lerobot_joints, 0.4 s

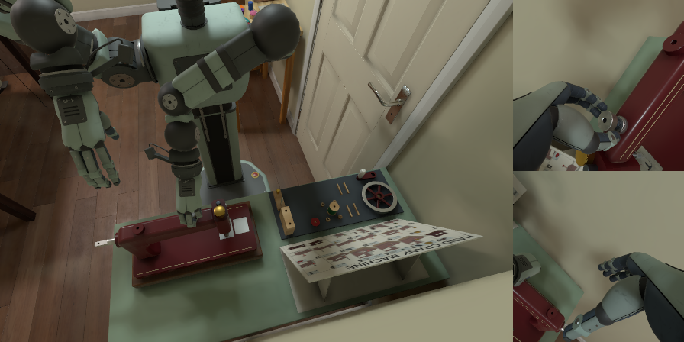R joints 161 38 65 110 78 -24 -21, 437 -186 478, 0 0 -100, 100 0 0, 81, tips 13 -10 103, 18 89 104, 3 90 105, -11 90 102. L joints 128 -10 67 98 62 4 9, 464 -102 253, 0 0 -100, -99 17 0, 31, tips 12 -17 104, 19 -61 105, 5 -62 105, -8 -34 55. Torso joints 781. Base. Camera 750 -7 849, -52 13 -85, 24 97 0
{"right_j1.pos": 161.3, "right_j2.pos": 37.9, "right_j3.pos": 64.7, "right_j4.pos": 110.5, "right_j5.pos": 77.8, "right_j6.pos": -23.7, "right_j7.pos": -20.8, "right_grip.pos": 100, "right_thumb_x.pos": 12.5, "right_thumb_y.pos": -10.3, "right_thumb_z.pos": 103.3, "right_index_x.pos": 17.8, "right_index_y.pos": 89.0, "right_index_z.pos": 104.3, "right_middle_x.pos": 3.3, "right_middle_y.pos": 89.6, "right_middle_z.pos": 105.3, "right_ring_x.pos": -10.5, "right_ring_y.pos": 89.9, "right_ring_z.pos": 102.2, "left_j1.pos": 127.8, "left_j2.pos": -9.6, "left_j3.pos": 67.3, "left_j4.pos": 97.8, "left_j5.pos": 61.6, "left_j6.pos": 3.8, "left_j7.pos": 8.8, "left_grip.pos": 39, "left_thumb_x.pos": 12.4, "left_thumb_y.pos": -17.3, "left_thumb_z.pos": 104.3, "left_index_x.pos": 19.4, "left_index_y.pos": -60.7, "left_index_z.pos": 105.2, "left_middle_x.pos": 5.3, "left_middle_y.pos": -61.5, "left_middle_z.pos": 104.9, "left_ring_x.pos": -8.1, "left_ring_y.pos": -33.7, "left_ring_z.pos": 55.1, "t1.pos": 780.8, "forward.pos": 0.0, "left.pos": 0.0, "turn_left.pos": 0.0}

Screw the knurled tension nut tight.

{"right_j1.pos": 161.3, "right_j2.pos": 37.8, "right_j3.pos": 64.7, "right_j4.pos": 110.4, "right_j5.pos": 77.8, "right_j6.pos": -23.7, "right_j7.pos": -20.8, "right_grip.pos": 100, "right_thumb_x.pos": 12.5, "right_thumb_y.pos": -10.3, "right_thumb_z.pos": 103.3, "right_index_x.pos": 17.8, "right_index_y.pos": 89.0, "right_index_z.pos": 104.3, "right_middle_x.pos": 3.3, "right_middle_y.pos": 89.6, "right_middle_z.pos": 105.3, "right_ring_x.pos": -10.6, "right_ring_y.pos": 89.9, "right_ring_z.pos": 102.2, "left_j1.pos": 127.6, "left_j2.pos": -9.7, "left_j3.pos": 67.2, "left_j4.pos": 97.4, "left_j5.pos": 61.4, "left_j6.pos": 3.8, "left_j7.pos": 8.5, "left_grip.pos": 25, "left_thumb_x.pos": 12.5, "left_thumb_y.pos": -23.3, "left_thumb_z.pos": 104.3, "left_index_x.pos": 19.4, "left_index_y.pos": -54.6, "left_index_z.pos": 105.2, "left_middle_x.pos": 5.3, "left_middle_y.pos": -55.4, "left_middle_z.pos": 104.9, "left_ring_x.pos": -8.1, "left_ring_y.pos": -33.3, "left_ring_z.pos": 55.5, "t1.pos": 780.8, "forward.pos": -0.1, "left.pos": -0.1, "turn_left.pos": 0.0}
